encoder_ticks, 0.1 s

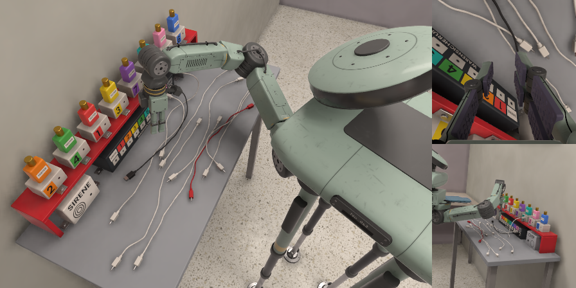R joints 26 106 -64 104 111 -102 11, 616 244 118, 4 15 -99, -96 28 0, 28. Torso joints 601. Base. Camera -11 538 894, 45 -40 -80, -67 -74 0
2344,3253,1322,3228,3312,890,2176,28,601,0,0,2048

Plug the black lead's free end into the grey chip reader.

2266,3242,1295,3221,3302,912,2129,28,601,0,0,2048
